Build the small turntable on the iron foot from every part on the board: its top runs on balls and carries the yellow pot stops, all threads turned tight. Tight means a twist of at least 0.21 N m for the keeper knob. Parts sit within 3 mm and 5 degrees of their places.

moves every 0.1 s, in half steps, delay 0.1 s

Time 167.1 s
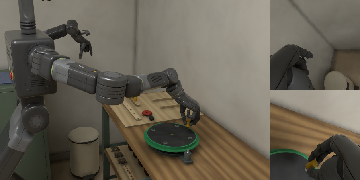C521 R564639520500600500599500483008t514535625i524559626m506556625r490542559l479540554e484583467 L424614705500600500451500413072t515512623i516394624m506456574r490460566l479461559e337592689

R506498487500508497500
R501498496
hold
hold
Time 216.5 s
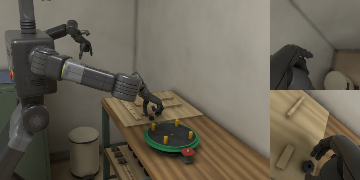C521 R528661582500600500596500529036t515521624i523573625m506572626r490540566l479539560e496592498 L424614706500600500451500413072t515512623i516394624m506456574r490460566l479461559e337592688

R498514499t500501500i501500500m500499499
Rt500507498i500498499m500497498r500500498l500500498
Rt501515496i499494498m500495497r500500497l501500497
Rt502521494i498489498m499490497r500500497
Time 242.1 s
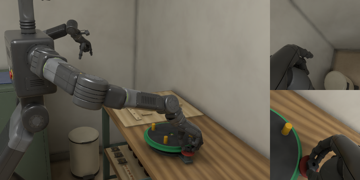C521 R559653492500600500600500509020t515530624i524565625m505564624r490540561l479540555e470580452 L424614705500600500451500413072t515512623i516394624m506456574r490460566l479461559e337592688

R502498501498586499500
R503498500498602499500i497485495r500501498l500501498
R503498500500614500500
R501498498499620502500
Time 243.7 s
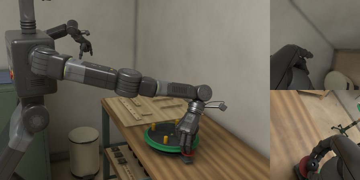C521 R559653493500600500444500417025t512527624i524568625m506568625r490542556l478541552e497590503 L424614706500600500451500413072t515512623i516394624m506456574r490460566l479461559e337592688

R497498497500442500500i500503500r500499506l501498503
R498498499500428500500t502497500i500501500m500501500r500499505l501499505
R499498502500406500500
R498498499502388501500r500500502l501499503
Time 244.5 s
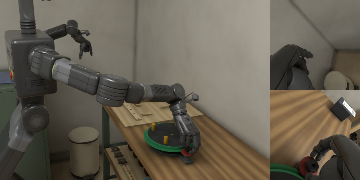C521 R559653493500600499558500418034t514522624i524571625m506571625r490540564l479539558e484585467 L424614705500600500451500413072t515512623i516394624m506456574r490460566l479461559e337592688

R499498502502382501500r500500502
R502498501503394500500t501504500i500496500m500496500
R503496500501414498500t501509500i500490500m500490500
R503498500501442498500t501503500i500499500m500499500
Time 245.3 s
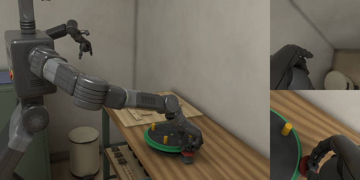C521 R559653493500600500600500507022t516528624i523566625m506565624r490540564l479539558e470581452 L424614705500600500451500413072t515512623i516394624m506456574r490460566l479461559e337592688

R502498501500598500500t503531487i498484495m500485494r500500497l501500497
R504496501500612500500r500500497l500500498
R503498500498620499500r500500497l500500498
R503498500497622500500r500500497l500500498
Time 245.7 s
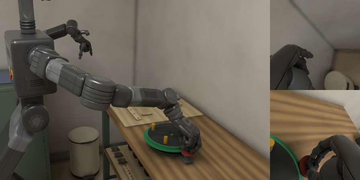C521 R559653493500600501586501449020t515529624i523565625m506564624r490540561l479539554e477583458 L424614705500600500451500413072t515512623i516394624m506456574r490460566l479461559e337592688

R503498500499622502500e563520596
R503498500499622502500t505532487m499487495r500501498l500501498
R501496498499614502500
R500498500499604502500
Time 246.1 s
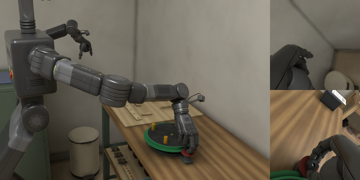C521 R559653493500600500519500402020t514529624i523565625m506564624r491540558l479540552e489588476 L424614706500600500451500413072t515512623i516394624m506456574r490460566l479461559e337592688

R501498498500594500500t504523492i499489497m500490496
R500498497500580500500t501507498i500497499m500497499
R498498499500564500500t500499500i500501500m500501500
R498498499500538500500t500499500m500501500
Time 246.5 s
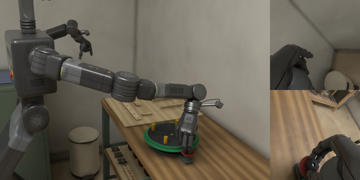C521 R559653493500600500456500410021t514529624i523565625m506565625r491541557l479540551e496591496 L424614706500600500451500413072t515512623i516394624m506456574r490460566l479461559e337592688

R498498499500510500500t501499500i500502500m500502500
R498498499500478500500t501498500i500502500m500502500
R498498499500454500500t501495500i500505500m500504500r500500502l500499502
R497498497500442500500i500505500m501505500r500500504l501498503
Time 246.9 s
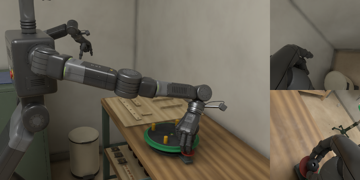C521 R559653493500600500446500416027t514526624i523568625m506568625r491541557l479540551e497591501 L424614706500600500451500413072t515512623i516394624m506456574r490460566l479461559e337592688

R497498497500436500500t501497500i500503500m501503500r500499503l500499505
R498498499500418500500i500500501r499499506e472480412
R500498500500396500500i500499500l500500502
R497498500500384500500r500501503l500500502
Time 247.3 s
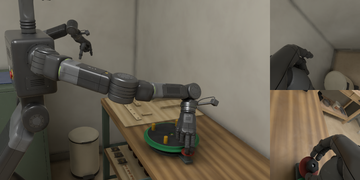C521 R559653492500600499490499401035t515522624i523572625m507572625r490540562l478539556e493589484 L424614706500600500451500413072t515512623i516394624m506456574r490460566l479461559e337592688

R496498502503382500500r500500502
R497498500502380501500r500500502l500500502
R499498502500380500500r500500501
R499498502501382498500l501500501
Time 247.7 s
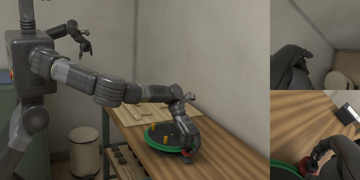C521 R559653492499600500565500424035t515522624i523571625m507572625r490540566l478539558e482584465 L424614705500600500451500413072t515512623i516394624m506456574r490460566l479461559e337592688

R499498502503386500500t500501500i500499500m500498500l501500501
R502496501501404498500t500507500i500493500m500493500
R503496500501426498500t500505500i500495500m500495500
R503498500501458498500t501508499m500497499r500500499l500500499
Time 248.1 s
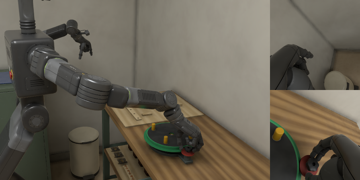C521 R558653493499600499600501492031t515524624i523569625m507569625r490540566l479539559e471581453 L424614705500600500451500413072t515512623i516394624m506456574r490460566l479461559e337592688

R502498501t502517495i499494498m499494497r500500497l500500498
Rt502527490i498488496m499489495l501500497
Rt502527490i498488496r500500497
Rt502528489i499487496m500488495r500500497l501501497
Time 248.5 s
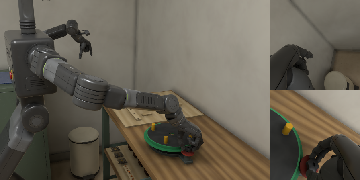C521 R559653493500600499599500511021t516529623i523566625m506566624r490540564l479539557e470581452 L424614705500600500451500413072t515512623i516394624m506456574r490460566l479461559e337592688

R503498500500516500500r500500497
R503498500500548500500t502531488i498484495m500484495r500500497l500500498
R503498500500576500500m499484494r500500497l500500498
R503498500500598500500
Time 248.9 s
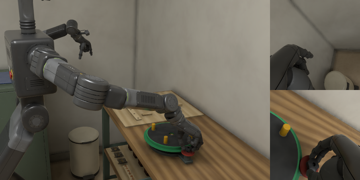C521 R559653493500600500600500498020t515530623i524565625m507566624r491540560l479540554e471581453 L424614705500600500451500413072t515512623i516394624m506456574r490460566l479461559e337592688

R503498500500610500500
R501498498500618500500t503532487r499501498l500501498
R501498498500620500500e563520584
R501498498499622502500
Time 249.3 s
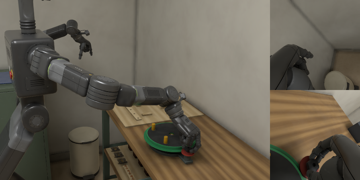C521 R559653493500600501573500432020t515529624i523564625m506565625r490540558l479540552e480585462 L424614706500600500451500413072t515512623i516394624m506456574r490460566l479461559e337592688

R500498497499620502500r500502499l500501499
R498498499499614502500
R497498497499604502500
R498498499499592502500t503523492i499490497m500489496
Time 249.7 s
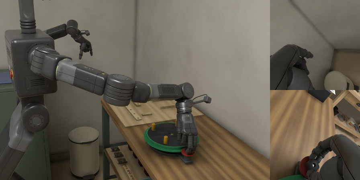C521 R559653493500600500499500400020t514529624i523564625m506565625r490542556l478541551e491589481 L424614706500600500451500413072t515512623i516394624m506456574r490460566l479461559e337591688

R498498499500578500500t501507498i500497499m500497499
R497498500500560500500t500499500i500501500m500501500r500499500
R496498499500534500500t500498500i499501500
R497498497498508499500t500498500i499501500m500501500
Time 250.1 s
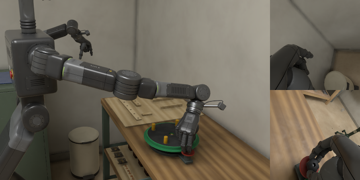C521 R559653493500600500446500416023t514528624i524565625m506567625r490542556l478541551e497591501 L424614705500600500451500413072t515512623i516394624m506456574r490460566l479461559e337591688

R500498497498478499500t500498500i499501500m500502500
R500498497500454500500t500495500i500504500m500505500r500500502l500499501
R497498497500442500500i500505500r500501504l501497503
R497498497500438500500m500502500r500499504l501498505e480484418
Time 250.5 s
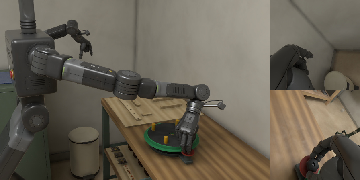C521 R559653493500600500455500411029t514525624i523568625m506569625r490541557l478541551e496591497 L424614706500600500451500413072t515512623i516394624m506456574r490460566l479461559e337591688

R498498499501418498500t501499500i500501500r500499503
R498498499502396501500r500498504
R498496499502382501500l500501503
R497498500500380500500r500500502l500500504
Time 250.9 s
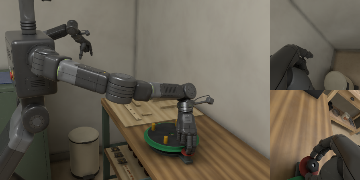C521 R559653493500600500509500400035t515522624i523571625m506572625r490540562l479539556e491587479 L424614706500600500451500413072t515512623i516394624m506456574r490460566l479461559e337592689

R497498500501380498500r500500502l500500503
R499498502501382498500
R500498500501382498500r500500502
R500498500500386500500t500501500i500499500m500498500
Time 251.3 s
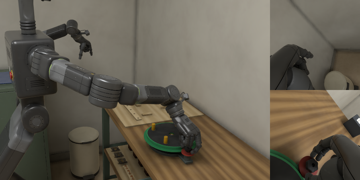C521 R559653493500600499580500440034t515522624i523571625m506572625r490540565l479539559e479583461 L424614705500600500451500413072t515512623i516394624m506456574r490460566l479461559e337592689

R500498500501404498500t500507500i500493500m500493500
R502498501503428500500t500505500i500495500m500496500
R503498500503458500500t501508499i500497499m500497499r500501499l500500499
R502498501501486498500t502516495i499492497m500493497r500500498l500500498
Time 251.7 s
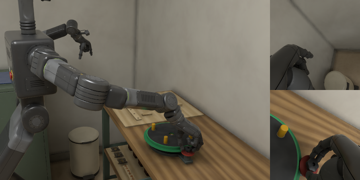C521 R559653492500600499600500503026t515527624i523568626m506567625r490540566l479539559e470581452 L424614705500600500451500413072t515512623i516394624m506456574r490460566l479461559e337592689

R502498501500528500500t503528490i498487496m500488495r500500497l501500497
R502498501500564500500t503530488i498486496m500487494r500500497
R502496501500588500500t503530488i498485496m499485494r500500497l501501498
R502496501500604500500i498484495r500500497l500500498
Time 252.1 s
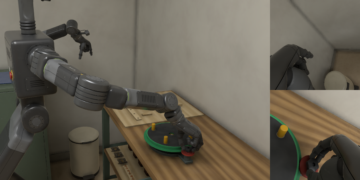C521 R559653493499600500600501490021t516530623i523566624m506566624r490540563l479539557e471581453 L424614705500600500451500413072t515512623i516394624m506456574r490460566l479461559e337592689

R503498500500616500500r500500497l500500498
R503498500497622500500t503530487r500500497l500500498
R501498498497622500500e565516590
R501498498499622502500t504531487r499501498l500501498
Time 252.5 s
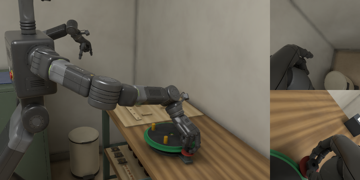C521 R559653493500600501565501424020t515530624i523565625m505564624r491540559l479540554e481585464 L424614705500600500451500413072t515512623i516394624m506456574r490460566l479461559e337592689

R501496498499618502500
R498496499499610502500
R498498499499600502500t504529489i498486496m501487495r500501499l500501499
R498498499499588502500t502515496i499493498m501493498
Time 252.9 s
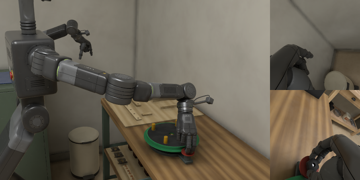C521 R559653493500600500492500400020t514530623i523565625m505565624r490541558l478541552e492589483 L424614706500600500451500413072t515512623i516394624m506456574r490460566l479461559e337592689

R498496499500572500500t500499500i499500500m499500500r500500501l500500501
R498498499500548500500i500501500m499500500r500499501l500499501
R497498500t501499500i500502500m499501500
R497498500500492500500t501499500i500502500m500502500
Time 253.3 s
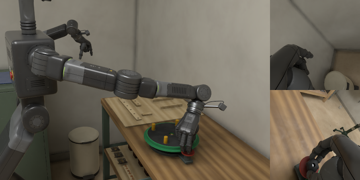C521 R559653493500600500444500417024t514527624i523566625m504566625r490541558l478541553e497591502 L424614706500600500451500413072t515512623i516394624m506456574r490460566l479461559e337592689

R498498499498464499500t500497500i500503500m500503500
R498498496500448500500i499503499m500503499
R497498497500442500500i500502500
R498498499500428500500t501497500m501501500r500500502l501499502
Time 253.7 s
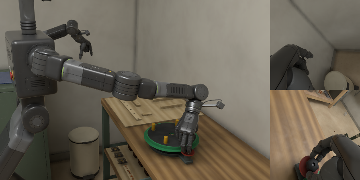C521 R559653493500600500460500409029t514525624i524570625m504569625r490540558l478541553e496590494 L424614706500600500451500413072t515512623i516394624m506456574r490460566l479461559e337592689

R500498500500406500500l501499504
R498498499500388500500m501501501r500501504
R497498500501382498500r500500504l500500503
R497498500503380500500m501501500r500499503
